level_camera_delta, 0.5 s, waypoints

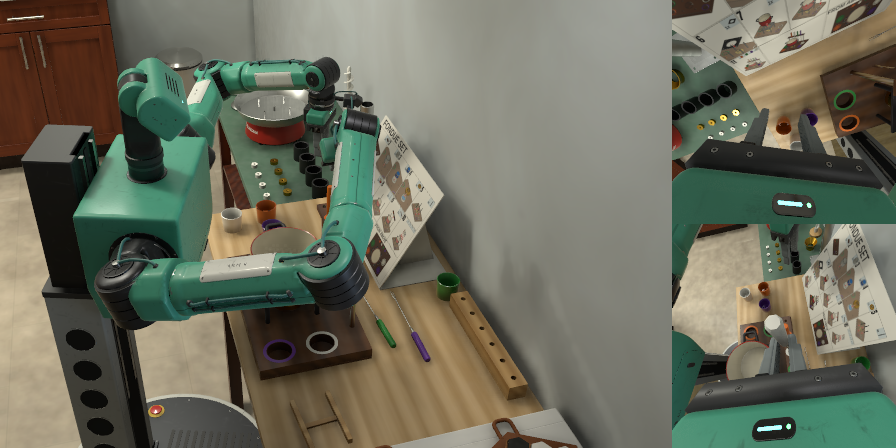R 19 919 1512, -18 77 62, 96 -1 29, 13. L -22 1056 1824, 0 100 -1, -29 -1 -96, 44. Base. Camera 1309, 1 58 81, 100 -2 0

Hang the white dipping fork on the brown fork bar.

R500510500500500500487 L500500500500500500500 B500500500
